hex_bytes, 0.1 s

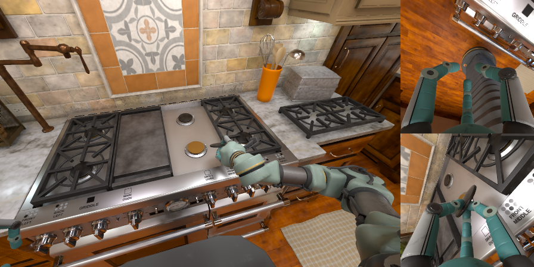R 92 482 460, -18 52 84, 11 86 -50, 1, tips 0 -14 146, 3 3 147, -7 3 146. L -439 450 95, 0 100 0, 27 0 96, 35, tips 0 26 147, 22 -12 147, -22 -13 147. Base. Head -14 41. Camera 588, 0 66 75, 100 0 0

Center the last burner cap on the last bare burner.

72F80C8B680F7DA7E4DDF800800800800800800800800800800800800800800800BF9800800800800800800800800800800800800800800
